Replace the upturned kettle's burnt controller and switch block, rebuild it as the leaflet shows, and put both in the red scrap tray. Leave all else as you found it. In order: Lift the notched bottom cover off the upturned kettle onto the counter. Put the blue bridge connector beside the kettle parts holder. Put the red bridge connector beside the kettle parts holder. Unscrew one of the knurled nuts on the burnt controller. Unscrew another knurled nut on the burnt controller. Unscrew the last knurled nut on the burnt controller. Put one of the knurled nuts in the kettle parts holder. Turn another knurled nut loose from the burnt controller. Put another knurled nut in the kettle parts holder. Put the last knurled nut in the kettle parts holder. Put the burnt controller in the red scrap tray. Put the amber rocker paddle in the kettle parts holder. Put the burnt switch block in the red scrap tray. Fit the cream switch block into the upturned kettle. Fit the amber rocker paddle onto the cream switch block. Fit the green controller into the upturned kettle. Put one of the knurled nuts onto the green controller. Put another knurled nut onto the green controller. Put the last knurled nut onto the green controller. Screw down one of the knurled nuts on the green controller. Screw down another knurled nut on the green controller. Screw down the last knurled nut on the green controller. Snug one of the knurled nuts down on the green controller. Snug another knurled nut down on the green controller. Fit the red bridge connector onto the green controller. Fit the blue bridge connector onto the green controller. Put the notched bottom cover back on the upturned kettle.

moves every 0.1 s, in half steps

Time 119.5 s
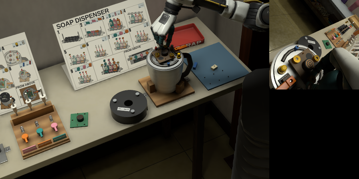C544 R503785605499600500432500427004t516534624i516560625m506545563r490541557l478541552e591751598

R499494499499514499500t500504499i501497499r500501500
R499494499500542500500t501499500i500501500r500499500
R500494497501572501500t500497500i499503500r500499501
R501492496501590501500t500498500
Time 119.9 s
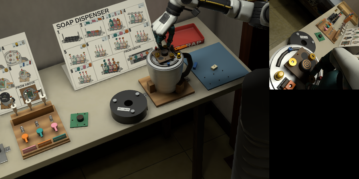C544 R503785606500600500414500449007t516531624i516562625m506545563r490541557l478541552e598750600

R501494496500594500500
R499496496500596500500
R497498497500600500500
R497498497500604500500t500499500m500498503r500500502l500499501
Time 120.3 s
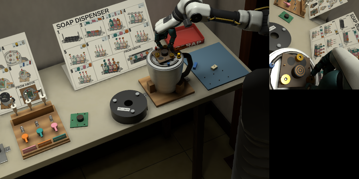C544 R503784605500600500401500513009t516530624i515563625m506545563r490541557l478541552e603759593

R499498499500608500500t499504500i500498501m500499511r500499509l500498508
R500502497501610499500
R500504494501604499500i500496500m500501508
R499504493501564496500t500502499i500498499
